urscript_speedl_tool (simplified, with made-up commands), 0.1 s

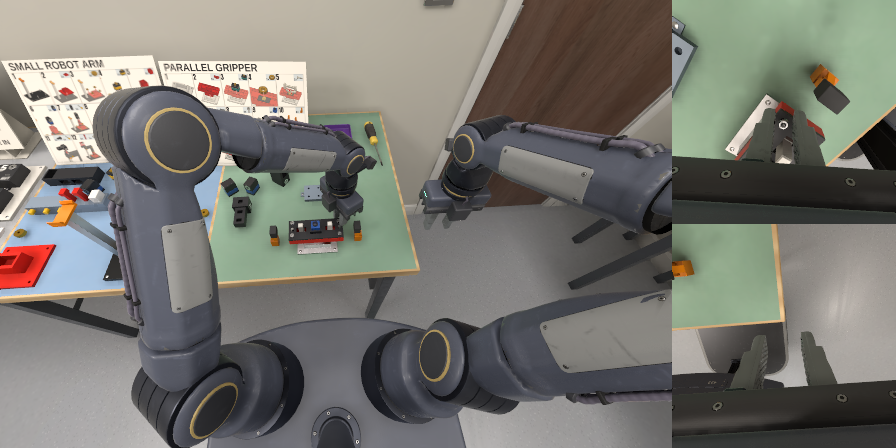R 221 499 313, 0 100 0, 100 0 7, 32. L 11 594 389, 0 100 0, 59 0 -81, 16. Base. Head -4 58. Camera 671, 0 85 53, 100 0 0

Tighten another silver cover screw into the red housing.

right: speedl(in_tool([0.000, 0.000, 0.000, 0.00, 0.00, 0.00]), a=5)
right: rq_move(182)
left: speedl(in_tool([-0.005, -0.015, -0.006, 0.00, -0.01, -2.17]), a=5)
left: rq_move(218)
set_base([0.000, 0.000, 0.00])
set_head([0.00, 0.00])
